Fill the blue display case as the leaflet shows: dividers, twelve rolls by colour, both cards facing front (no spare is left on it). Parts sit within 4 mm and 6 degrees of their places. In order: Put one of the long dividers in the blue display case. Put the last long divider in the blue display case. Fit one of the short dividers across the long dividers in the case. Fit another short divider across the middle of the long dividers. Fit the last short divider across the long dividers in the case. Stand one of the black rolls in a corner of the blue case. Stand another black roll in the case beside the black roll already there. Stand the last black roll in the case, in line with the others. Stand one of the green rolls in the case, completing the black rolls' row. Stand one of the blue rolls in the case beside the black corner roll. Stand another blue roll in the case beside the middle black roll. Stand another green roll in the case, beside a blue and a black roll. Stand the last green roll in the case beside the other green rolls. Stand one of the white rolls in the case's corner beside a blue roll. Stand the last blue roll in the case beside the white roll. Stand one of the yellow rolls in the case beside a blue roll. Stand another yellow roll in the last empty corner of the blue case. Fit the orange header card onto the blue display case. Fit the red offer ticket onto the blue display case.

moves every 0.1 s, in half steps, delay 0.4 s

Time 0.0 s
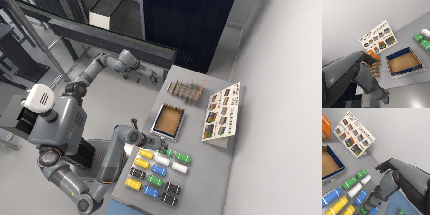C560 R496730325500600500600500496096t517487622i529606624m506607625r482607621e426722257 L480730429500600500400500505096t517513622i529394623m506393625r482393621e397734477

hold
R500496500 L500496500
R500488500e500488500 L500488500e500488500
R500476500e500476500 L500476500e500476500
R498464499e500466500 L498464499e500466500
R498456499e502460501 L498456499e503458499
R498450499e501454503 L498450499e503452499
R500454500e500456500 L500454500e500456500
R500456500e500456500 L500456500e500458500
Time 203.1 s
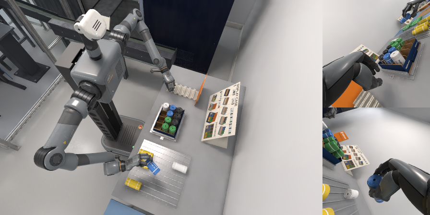C560 R485772315582557497554425538040t516519623i526575625m506576625r487542557e389686297 L520784454522590464453543577020t517471623i525435624m506435624r487460566e454695544

R510480582533512492500
R512482583535512495500
R512484583535512495500
R512486583534512496500
R512488583535510499500e497574533
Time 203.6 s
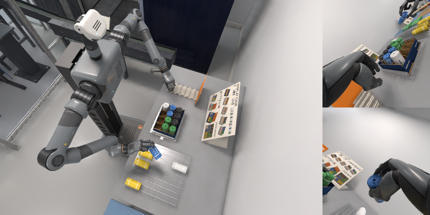C560 R488765337586550503550413505040t516519623i526575625m506576625r487542557e386695298 L520784454522590464453543577020t517471623i525435624m506435624r487460566e454695544

R514490581535510499500e502574538
R513492579537510500500e503576546
R514494577536510502500e503574551
R515496575535510504500
R514500571535508505500
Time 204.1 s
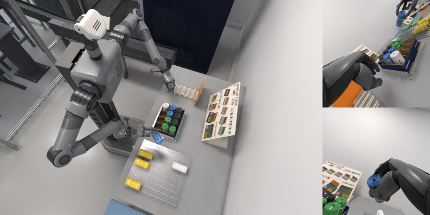C560 R492762359589546508546416470040t516519623i526575625m506576625r487542557e382715306 L520784454522590464453543577020t517471623i525435624m506435624r487460566e455695544

R513504568535508510500
R514504566534510512500
R516504562534510512500
R515508558533510514500
R515512554532510517500
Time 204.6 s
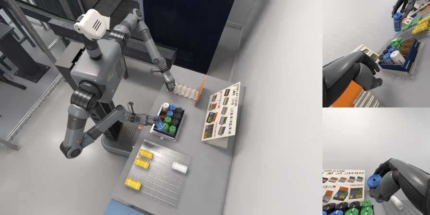C560 R496761380588545515544434439040t516519623i526575625m506576625r487542557e384735321 L520784454522591464453543577020t517471623i525435624m506435624r487460566e454695544

R516512550528510520500
R517514544528510522500
R517518537527510524500e522524558
R518522531524512525500e524520557
R517524526524512527500
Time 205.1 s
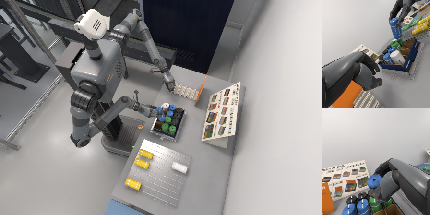C560 R500764397583551521544463418040t516519623i526575625m506576625r487542557e387749339 L520784454522590464453543577020t517471623i525435624m506435624r487460566e454695544

R516526519519510523500
R514528514514506519500
R508526507
R502520501503502503500
R499514497
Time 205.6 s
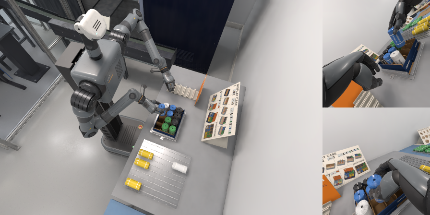C560 R504770406572564526539493408040t516519623i526575625m506576625r487542557e392755356 L520784454522590464453543577020t517471623i525435624m506435624r487460566e454695544

R498508499500500500500
hold
R500500500
hold
hold
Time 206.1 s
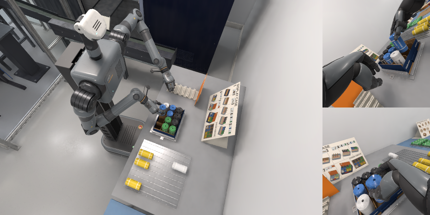C560 R506776407569567527537500407040t516519623i526575625m506576625r487542557e394756361 L520784454522590464453543577020t517471623i525435624m506435624r487460566e454695544

R506502502500500496500
R510506506500500494500
R509510506t505534490m500483494r500501500
R504512502
R500518500
R498526499
